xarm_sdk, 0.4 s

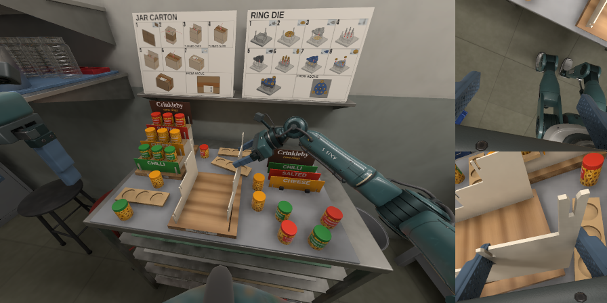R 552 -65 164, 21 75 -63, 96 -28 -2, 87. L 296 294 331, 0 0 -100, 0 -100 0, 110. Base. Head -2 36. Camera 117 -4 500, 81 -3 -59, -4 -100 0
right.set_servo_cartesian([552.3, -64.8, 164.0, -178.0, -51.0, 72.1])
right.set_gripper_position(673)
left.set_servo_cartesian([295.6, 293.6, 331.3, 180.0, 0.0, 0.0])
left.set_gripper_position(850)
base.move(0.0, 0.0, 0.0)
head.move(-2.4, 35.8)

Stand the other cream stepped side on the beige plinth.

right.set_servo_cartesian([534.9, -48.8, 151.5, -177.0, -51.4, 76.6])
right.set_gripper_position(596)
left.set_servo_cartesian([295.6, 293.5, 331.3, 180.0, 0.0, 0.0])
base.move(-0.2, 0.0, 0.0)
